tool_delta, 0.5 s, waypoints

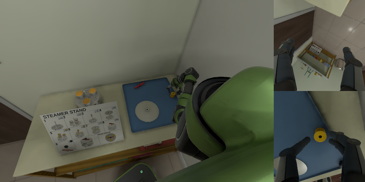R 314 791 615, 0 100 0, 97 0 -24, 49, tips 0 -33 145, 12 33 147, -12 33 147. L -760 699 23, -53 81 25, 31 46 -83, 126, tips 0 75 145, 12 -74 147, -12 -74 147. Base. Head -33 51. Camera 849, 0 78 62, 100 0 0

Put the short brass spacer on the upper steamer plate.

R500500511500500500482t500510500i500491500m500491500 L500500500500500500500 B500500500 E499500
